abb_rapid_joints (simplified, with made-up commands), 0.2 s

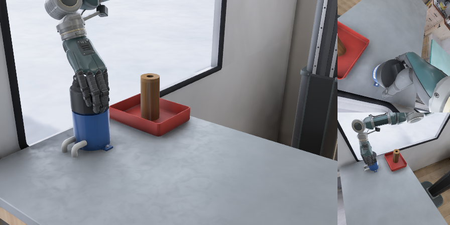R joints 49 34 -28 36 68 -85 -99, 588 -372 954, -3 -22 -98, 12 97 -22, 96, tips 16 -14 122, 21 102 125, 4 108 125, -13 108 121, -27 99 105. Torso joints 905. Base. Camera 1201 313 1298, -74 -54 -40, -60 80 2
MoveAbsJ [49.4,33.8,-28.3,36.0,67.6,-84.7,-98.7], v10, fine, tool0;
g_MoveTo 96.0;
Set_thumb [15.6,-13.9,122.4];
Set_index [20.9,102.3,125.4];
Set_middle [3.7,107.9,124.9];
Set_ring [-12.6,108.1,121.2];
Set_little [-27.0,98.6,105.3];
Set_torso [904.7];
Set_base [0.0,0.0,0.0];

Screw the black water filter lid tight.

MoveAbsJ [50.2,33.3,-28.7,34.3,67.4,-85.0,-100.8], v40, fine, tool0;
Set_thumb [15.6,-12.9,122.4];
Set_index [20.9,103.3,124.4];
Set_middle [3.7,101.9,124.9];
Set_ring [-12.6,102.1,121.2];
Set_little [-28.0,92.6,108.3];
Set_base [-0.1,0.1,0.0];
